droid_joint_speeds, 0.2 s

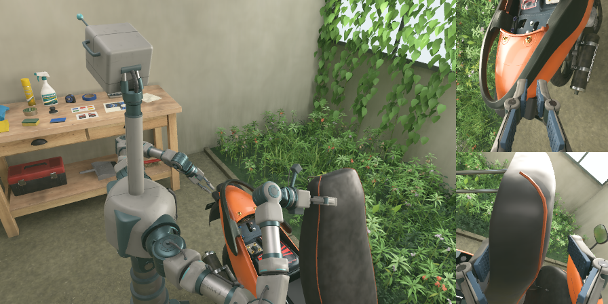R joints 98 71 -51 127 -127 87 19, 515 -360 698, 93 -17 -32, 4 -83 56, 93. L joints 32 84 -34 143 -121 54 -25, 414 253 362, 58 -33 -75, -81 -13 -57, 13. Torso joints 300. Base. Camera -151 -884 1332, 43 74 -51, 87 -48 4

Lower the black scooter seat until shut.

[0.03, -0.49, -0.24, 0.30, -0.32, 0.44, 0.12, 0.00, 0.00, 0.01, 0.00, 0.01, 0.00, 0.00, 0.00, 0.87, -0.001, 0.000, 0.000, 0.00]
